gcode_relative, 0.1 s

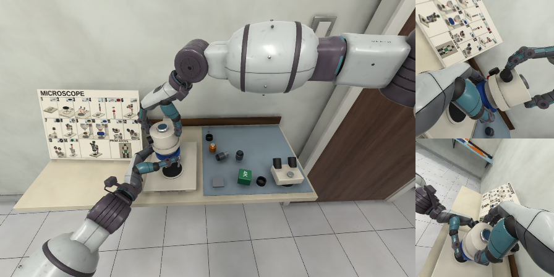R 689 121 976, 0 0 -100, 30 96 0, 80, tips 21 7 153, 34 107 155, 9 108 154. L 681 125 867, 52 -85 -2, -84 -52 17, 86, tips 20 -12 156, 33 -114 157, 9 -121 155. Base. Head -3 43. Camera 232 -4 1351, 73 -4 -68, -5 -100 0

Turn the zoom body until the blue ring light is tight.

T1 G91 G1 X-0.3 Y0.3 Z0.1 A0.0 B0.2 C-7.0 S64.8
T2 G91 G1 X0.0 Y0.0 Z0.0 A0.0 B0.0 C0.0 S70.7
